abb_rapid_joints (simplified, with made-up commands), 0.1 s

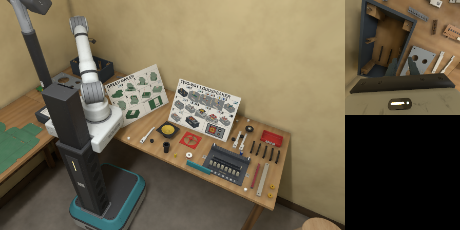R joints -42 51 72 0 58 112, 557 439 1002, 0 -1 -100, -94 -34 1, 30. Torso joints 599. Base. Camera -787 -756 2012, 69 24 -68, 37 -93 5
MoveAbsJ [-41.6,50.6,72.1,-0.3,57.7,111.8], v10, fine, tool0;
g_MoveTo 30.1;
Set_torso [599.1];
Set_base [0.0,0.0,0.0];

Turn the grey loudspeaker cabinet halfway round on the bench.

MoveAbsJ [-42.4,52.8,70.0,0.1,57.3,121.9], v150, fine, tool0;
